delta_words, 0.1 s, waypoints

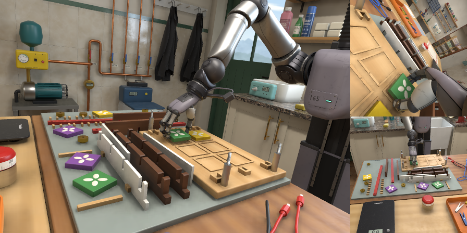R 31 209 626, -3 100 8, -83 1 -56, 52, tips 15 9 105, 18 73 105, 3 73 105, -9 34 55. Base. Camera 261, 3 25 97, 99 -12 0

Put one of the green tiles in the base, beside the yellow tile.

R down 7 near 1 tipnear 2 tipleft 1 close 15t500510499i500494500m500496500r500500500
